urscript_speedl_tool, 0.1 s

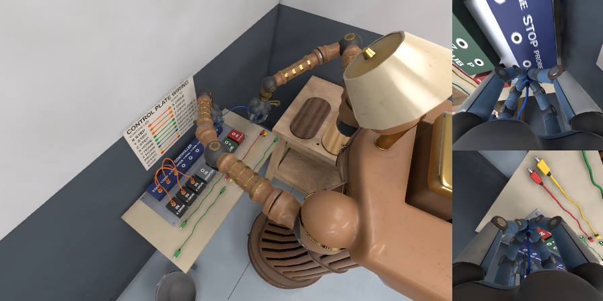R 161 1091 927, -21 98 -2, -60 -15 -79, 10, tips 0 -14 178, 16 0 178, 0 15 178, -14 0 178. L -81 1118 910, 17 98 10, -98 15 15, 9, tips 0 14 178, 14 0 178, 1 -14 178, -14 -1 178. Base. Camera 1221, -1 84 54, 100 1 0

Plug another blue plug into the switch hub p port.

speedl(in_tool([-0.007, -0.023, -0.005, 0.00, 0.00, 0.00]), a=5) # right
rq_move(255) # right
set_thumb([0.000, 0.000, 0.000]) # right
set_index([0.000, 0.000, 0.000]) # right
set_middle([-0.001, -0.005, -0.009]) # right
set_ring([0.000, 0.000, 0.000]) # right
speedl(in_tool([0.004, 0.000, 0.016, 0.00, 0.00, 0.00]), a=5) # left
rq_move(255) # left
set_thumb([0.000, 0.000, 0.000]) # left
set_index([0.000, 0.000, 0.000]) # left
set_middle([0.000, 0.000, 0.000]) # left
set_ring([0.000, 0.000, 0.000]) # left
set_base([0.000, 0.000, 0.00])
